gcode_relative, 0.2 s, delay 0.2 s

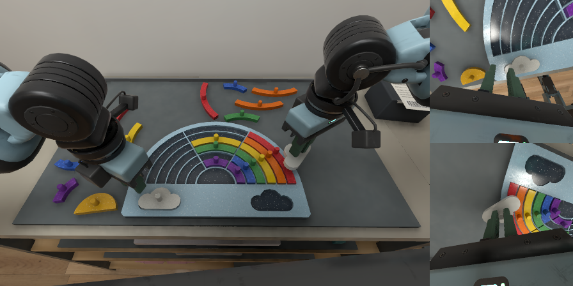R 424 -205 82, 1 0 -100, -43 90 0, 11. L 378 137 74, 1 -1 -100, -52 -85 0, 24. Base. Head -5 53. Camera 196 -6 421, 60 -5 -79, -9 -100 0

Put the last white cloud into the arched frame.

T1 G91 G1 X-29.8 Y22.7 Z-0.3 A0.1 B0.2 C-16.6 S0.0
T2 G91 G1 X-3.8 Y29.3 Z-0.1 A-0.1 B-0.1 C4.8 S24.0
